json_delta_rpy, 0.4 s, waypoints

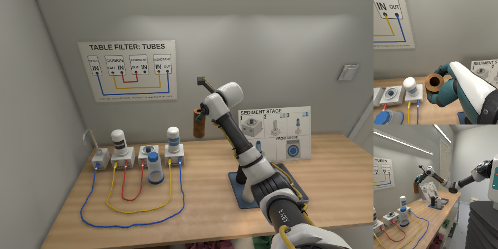R 570 -492 334, 44 32 -84, 59 -81 0, 43, tips 15 17 124, 24 74 126, 6 75 125, -10 43 56, -22 41 51. Base. Head -36 33. Camera 65 -61 725, 68 -49 -55, -58 -81 0

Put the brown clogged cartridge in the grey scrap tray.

{"arm": {"position": {"x": -1.1, "y": 2.4, "z": 1.4}, "rotation": {"roll": 0.0, "pitch": -0.1, "yaw": -0.1}, "grip": 0.29, "thumb": {"thumb_x": 3.1, "thumb_y": 38.1, "thumb_z": -12.5}, "index": {"index_x": -2.5, "index_y": -19.3, "index_z": -4.9}, "middle": {"middle_x": -0.5, "middle_y": -19.7, "middle_z": -6.3}, "ring": {"ring_x": -0.1, "ring_y": 0.3, "ring_z": -0.1}, "little": {"little_x": 0.8, "little_y": -0.8, "little_z": 0.7}}, "base": {"forward": -67.7, "left": 3.1, "turn_left": -9.8}}
